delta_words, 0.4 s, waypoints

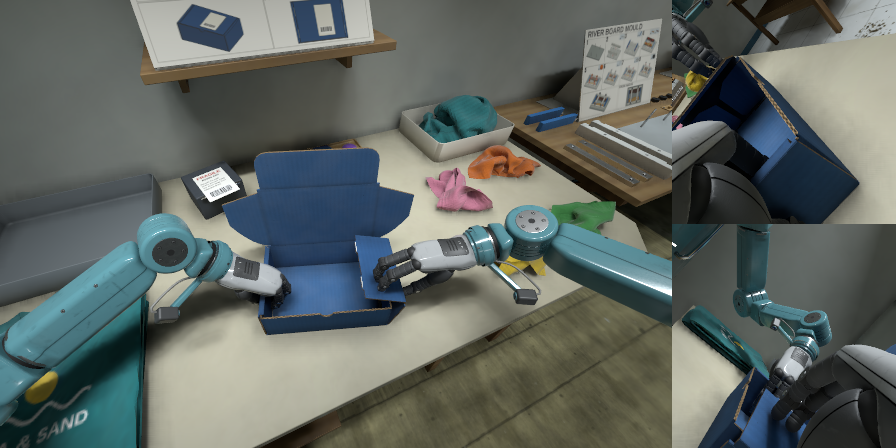R 103 438 259, -56 83 -5, -83 -56 -7, 41, tips 15 19 124, 21 74 125, 4 75 125. L -129 501 263, 0 99 10, -100 0 -7, 3, tips 13 -37 124, 20 -55 125, 4 -56 125. Base. Head 0 47. Camera 1329, 0 73 68, 100 0 0

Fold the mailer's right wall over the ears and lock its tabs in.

R left 22 down 14 near 2 tipaway 1 tipright 5 close 1t500500500i500500500m500499500 L down 2 tipaway 0 close 3t502470486i499520491m501507497 B500500500
